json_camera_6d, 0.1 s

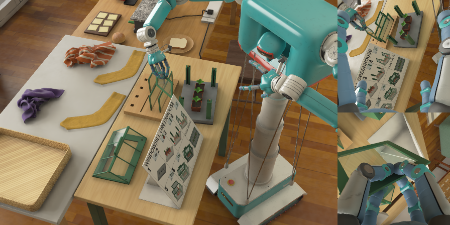R -22 -170 1900, 38 87 30, -17 39 -91, 3, tips 0 -7 122, 7 0 123, 0 9 122, -9 0 122. L 338 -127 1531, -35 -21 91, 85 -47 22, 126, tips 0 73 123, 73 0 123, 0 -73 123, -73 0 123. Base. Camera 1564, -3 -68 -73
{"right": {"position": [-0.022, -0.170, 1.900], "rotation": [0.911, -0.289, -0.296, -0.171, 0.389, -0.905], "gripper": 0.003, "thumb": [0.000, -0.007, 0.122], "index": [0.007, 0.000, 0.123], "middle": [0.000, 0.009, 0.122], "ring": [-0.009, 0.000, 0.122]}, "left": {"position": [0.338, -0.127, 1.531], "rotation": [-0.385, -0.856, -0.345, 0.854, -0.472, 0.219], "gripper": 0.126, "thumb": [0.000, 0.073, 0.123], "index": [0.073, 0.000, 0.123], "middle": [0.000, -0.073, 0.123], "ring": [-0.073, 0.000, 0.123]}, "base": [0.000, 0.000, 0.000]}

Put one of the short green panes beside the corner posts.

{"right": {"position": [0.011, -0.166, 1.889], "rotation": [0.900, -0.390, -0.195, -0.022, 0.406, -0.914], "gripper": 0.000, "thumb": [0.000, 0.013, 0.107], "index": [-0.023, 0.000, 0.097], "middle": [0.000, -0.019, 0.099], "ring": [0.019, 0.000, 0.099]}, "left": {"position": [0.338, -0.126, 1.531], "rotation": [-0.384, -0.856, -0.345, 0.854, -0.472, 0.219], "gripper": 0.126, "thumb": [0.000, 0.073, 0.123], "index": [0.073, 0.000, 0.123], "middle": [0.000, -0.073, 0.123], "ring": [-0.073, 0.000, 0.123]}, "base": [0.000, 0.000, 0.000]}
